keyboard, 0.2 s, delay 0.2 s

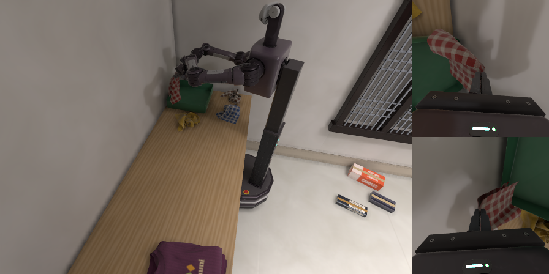R -205 837 1601, -75 65 -14, 66 74 -12, 2. L -218 837 1510, -66 64 38, -66 -75 12, 2. Base. Camera 1145, 2 70 71, 100 -2 0

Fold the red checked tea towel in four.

R> r1 s1 x2 L> s1 x2 B 6 -16 -0.5
